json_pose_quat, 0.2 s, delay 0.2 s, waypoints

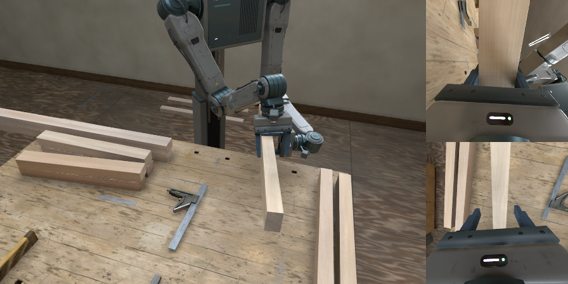R 665 -162 1114, 30 -8 -95, -46 -88 -7, 76. L 469 -52 985, -37 -93 8, -14 14 98, 64. Camera 1279 -687 1743, -71 36 -60, 46 89 0
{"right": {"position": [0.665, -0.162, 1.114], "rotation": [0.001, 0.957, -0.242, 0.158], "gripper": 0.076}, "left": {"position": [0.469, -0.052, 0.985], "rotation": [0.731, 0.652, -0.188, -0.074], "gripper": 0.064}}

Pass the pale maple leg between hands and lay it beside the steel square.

{"right": {"position": [0.663, -0.161, 1.115], "rotation": [0.002, 0.958, -0.242, 0.156]}, "left": {"position": [0.581, -0.111, 1.025], "rotation": [0.704, 0.692, -0.145, -0.064], "gripper": 0.054}}
